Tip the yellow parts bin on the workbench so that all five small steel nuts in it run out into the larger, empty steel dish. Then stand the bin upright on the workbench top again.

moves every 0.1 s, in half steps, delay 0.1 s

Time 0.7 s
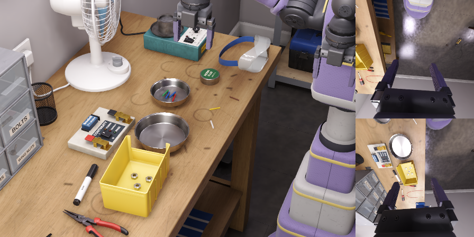C539 R511677532494600499593505464068e528651582 L589686510500600500591500458068e642649496

R497516451495484512500e492516460
R498520446493482512500e491524458
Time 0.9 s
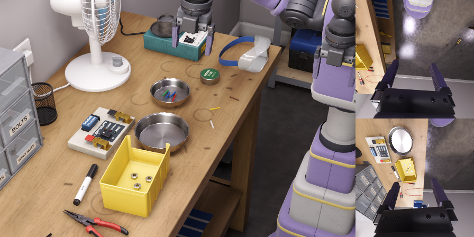C539 R510679527491600498595508469068e527653578 L589686510500600500591500458068e642649496

R501526443491480511500e490530455
R500530440491482508500e492536454
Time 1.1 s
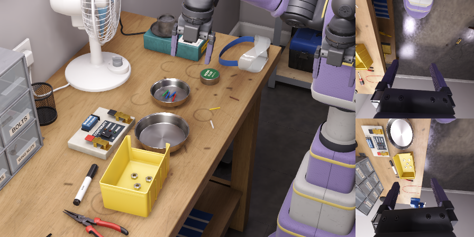C539 R510682520486599494596512476068e526656574 L589686510500600500591500458068e642649496

R500536440489482507500e491546451
R500544440488484505500e493554455
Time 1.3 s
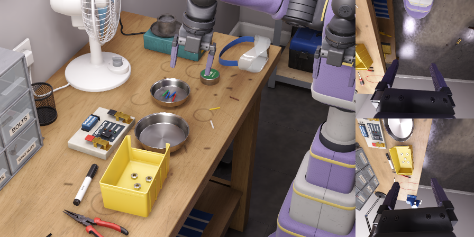C539 R509685514484598490597514482068e525661569 L589686510500600500591500458068e642649496

R498552446487488503500e495556462
R496556455487490500500e497560466
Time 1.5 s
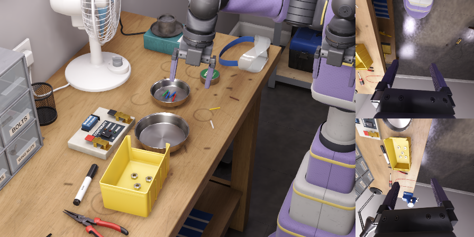C539 R509691507484598485598514487068e525667565 L589686510500600500591500458068e642649496

R492562462487494497500e499566473 Le496504499
R489566473488498495500e502568478
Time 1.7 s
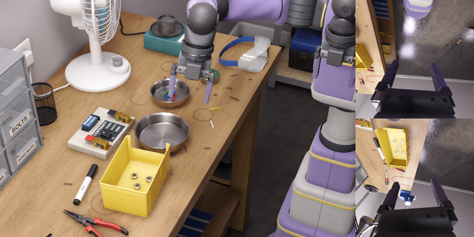C539 R508697502485597480599513490068e524674563 L589687510500600500591500458068e642649496

R484570484490502494500e504568485
R480572496491506495500e506568492
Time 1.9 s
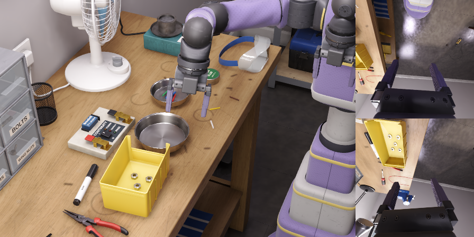C539 R506705499488596476599510490068e525681562 L589687510500600500591500458068e642649496

R478574508494510495500e508564499
R477574518497510495500e510560503
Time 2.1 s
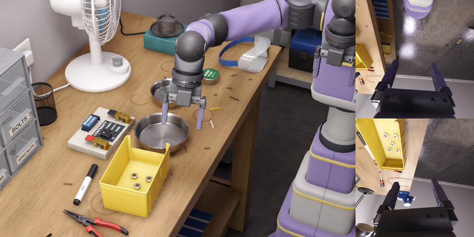C539 R503713499489596474599507486068e525688562 L589686510500600500591500458068e642649496

R478570526498512496500e510554506
R479564532500514497500e511548509
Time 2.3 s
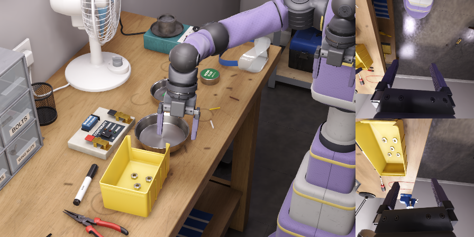C539 R500721501490596473598505482068e526695564 L589686510500600500591500458068e642649496

R480558533503512497500e512540507
R484548531503510497500e512532505
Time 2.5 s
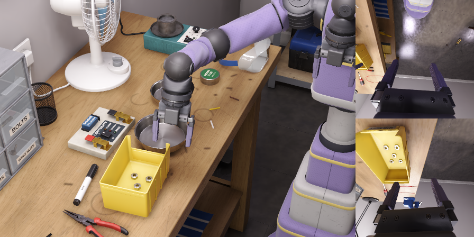C539 R497729504490596474597504477068e527699566 L589686510500600500591500458068e642649496

R490538528501510498500e508524506
R494526523503508500500e506514505
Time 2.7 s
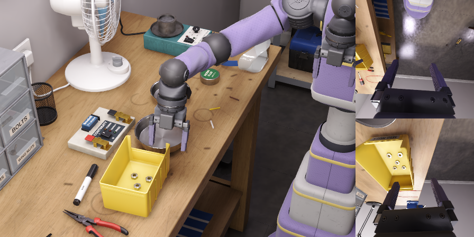C539 R495734507491596475596502474068e528702567 L589686510500600500591500458068e642649496

R497514516e504508498
hold
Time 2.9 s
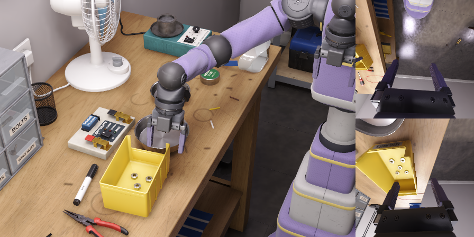C539 R494736510490597476596503471068e529703568 L589686510500600500591500458068e642649496

hold
hold
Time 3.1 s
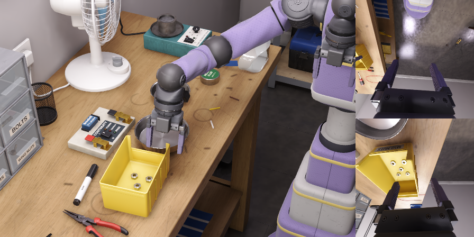C539 R494737510490597476596503471068e529703568 L589686510500600500591500458068e642649496

hold
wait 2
R506496505
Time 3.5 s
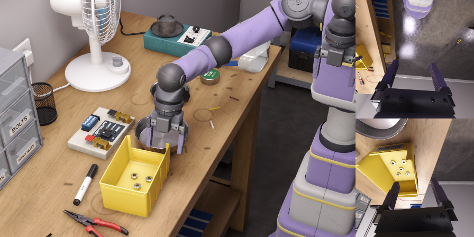C539 R494737510490597476596503471068e529703568 L589686510500600500591500458068e642649496

R509496505
hold
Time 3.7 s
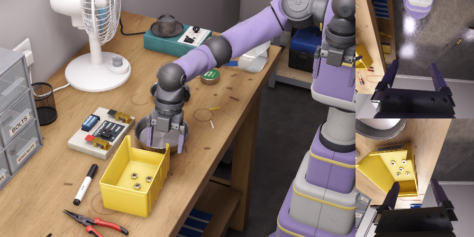C539 R495737510490597476596503471068e528704569 L589686510500600500591500458068e642649496

hold
R503500503500500500460
R503516500500502500460
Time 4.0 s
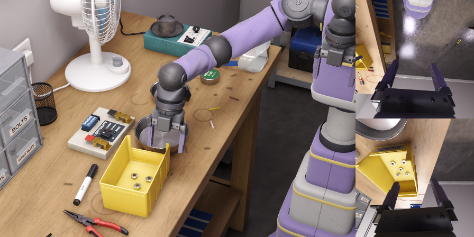C539 R495737510490597476596503471068e529704569 L589686510500600500591500458068e642649496

R500534497500502500460
R498548496499500502460
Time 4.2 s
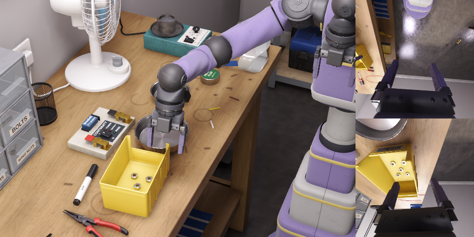C539 R494739510490597476596503471058e529705568 L589686510500600500591500458068e642649496

R500552494499500502471
R503542497
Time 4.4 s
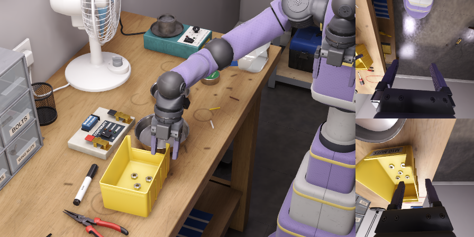C539 R494745509490597476596503471030e530707567 L589686510500600500591500458068e642649496

R503528500
R504514501
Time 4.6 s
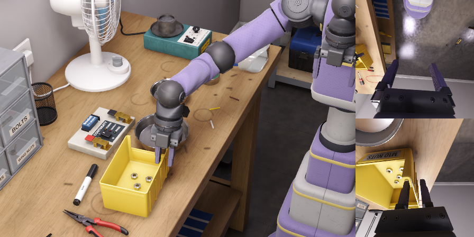C539 R494750509490597476596503471022e531708566 L589686510500600500591500458068e642649496

hold
hold
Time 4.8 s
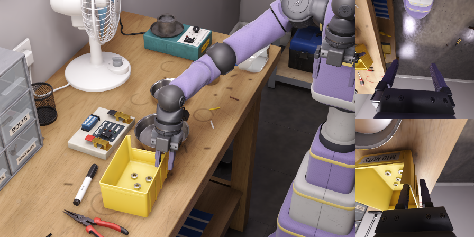C539 R494751508490597476596503471022e531708566 L589686510500600500591500458068e642649496

R503496503500500500478
hold
hold
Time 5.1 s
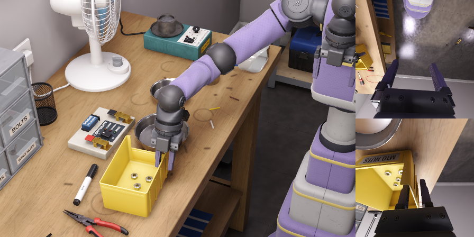C539 R494751508490597476596503471022e531708566 L589686510500600500591500458068e642649496

hold
hold
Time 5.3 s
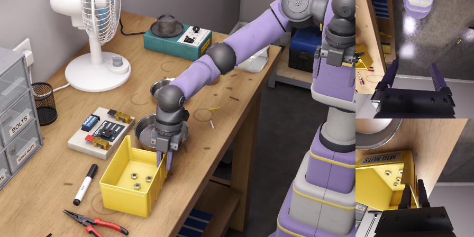C539 R494751508490597476596503471003e531708566 L589686510500600500591500458068e642649496

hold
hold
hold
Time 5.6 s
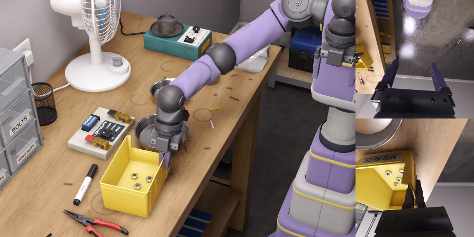C539 R494751508489597476595503470003e531708566 L589686510500600500591500458068e642649496

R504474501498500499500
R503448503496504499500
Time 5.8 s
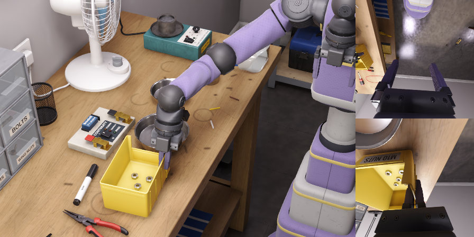C539 R494749508490597476595502470003e531707566 L588686510500600500591500458068e642649496

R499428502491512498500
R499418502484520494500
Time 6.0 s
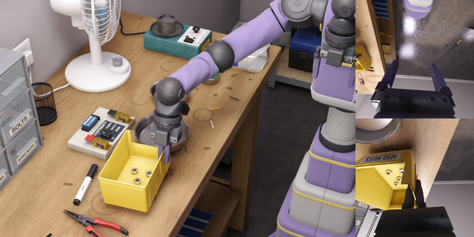C539 R493742508490596474594500466007e530705567 L588686510500600500591500458068e642649496

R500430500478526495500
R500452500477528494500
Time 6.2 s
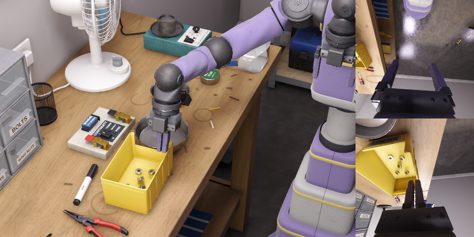C539 R493734508489594467590495458000e529704569 L589686510500600500591500458068e642649496

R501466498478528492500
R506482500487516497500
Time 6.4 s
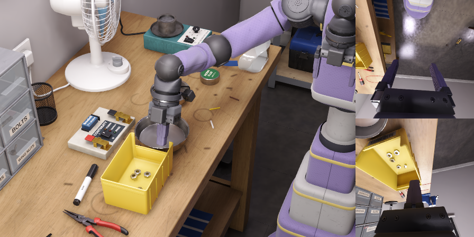C539 R492730508488591460585489449000e528704571 L589686510500600500591500458068e642649496

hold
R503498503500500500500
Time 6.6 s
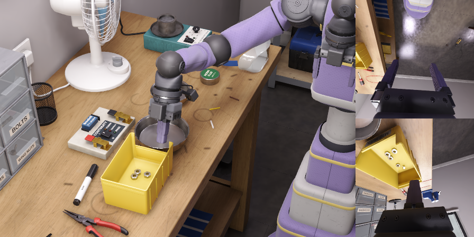C539 R493729508487590459584488447000e528705572 L589686510500600500591500458068e642649496

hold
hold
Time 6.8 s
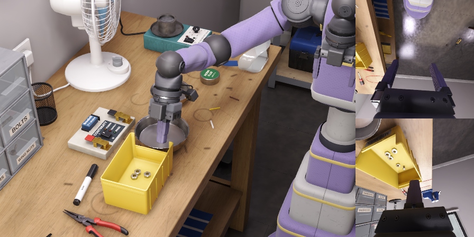C539 R492729508488590459584488447000e528705572 L589686510500600500591500458068e642649496

R509508508507492504540
R514520514515484504500
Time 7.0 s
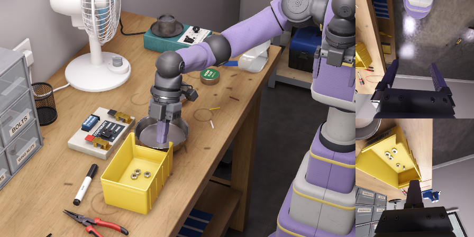C539 R493730508488591461585490449000e528705572 L589686510500600500591500458068e642649496

R516526516519480505500
R514530514522478508500
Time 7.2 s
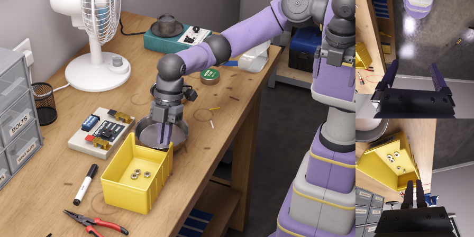C539 R494733510489594466589495455021e529705572 L589686510500600500591500458068e642649496

R512538510520480507500
R510546506516484503500
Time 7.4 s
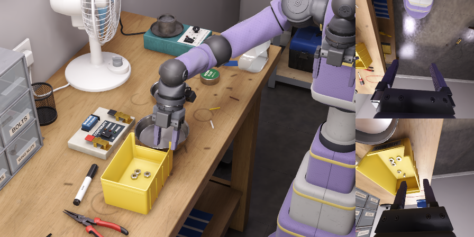C539 R495738511489596473593500462040e529705571 L589686510500600500591500458068e642649496

R504554501509492502500
R503554497503498503482
